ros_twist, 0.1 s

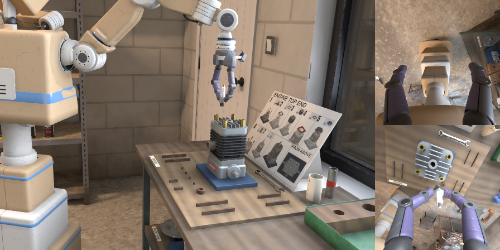R 1 -746 308, -1 0 -100, -74 -68 1, 15, tips 0 -14 146, 0 18 146. L 282 -30 212, 0 0 -100, 0 -100 0, 126, tips 0 75 146, 0 -74 147. Base. Camera -1160 -833 529, 95 16 -27, 18 -98 4

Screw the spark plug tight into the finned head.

right_twist: {linear: {x: 0.140, y: -0.081, z: -0.126}, angular: {x: 0.00, y: -0.07, z: 1.68}}
right_gripper: {position: 0.001}
right_thumb: {thumb_x: 0.000, thumb_y: 0.000, thumb_z: 0.000}
right_index: {index_x: 0.000, index_y: 0.000, index_z: 0.000}
left_twist: {linear: {x: 0.000, y: 0.000, z: 0.000}, angular: {x: 0.00, y: 0.00, z: 0.00}}
left_gripper: {position: 0.126}
left_thumb: {thumb_x: 0.000, thumb_y: 0.000, thumb_z: 0.000}
left_index: {index_x: 0.000, index_y: 0.000, index_z: 0.000}
cmd_vel: {linear: {x: 0.000, y: 0.000}, angular: {z: 0.00}}
